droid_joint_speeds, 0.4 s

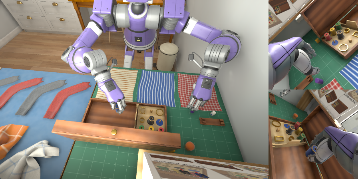R joints 98 31 -49 104 53 -73 10, 609 -39 889, 23 5 -97, 69 70 20, 21, tips 15 27 124, 24 62 126, 6 63 125, -10 43 55. L joints 94 70 -45 114 70 -72 26, 545 287 886, 3 -1 -100, -97 23 -3, 37, tips 15 -21 125, 24 -73 126, 7 -73 125, -10 -40 66. Torso joints 273. Base. Camera 858 60 1379, -58 -7 -81, -11 99 0

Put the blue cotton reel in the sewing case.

[0.07, -0.43, -0.15, -0.22, -0.25, -0.04, 0.21, 0.94, -0.001, -0.005, 0.001, 0.001, 0.003, 0.000, 0.000, 0.000, 0.000, 0.000, 0.000, 0.000, 0.00, 0.00, 0.00, 0.00, 0.00, 0.00, 0.00, 0.62, 0.000, 0.000, 0.000, 0.000, 0.000, 0.000, 0.000, 0.000, 0.000, 0.000, 0.000, 0.000, 0.000, 0.000, 0.000, 0.000]
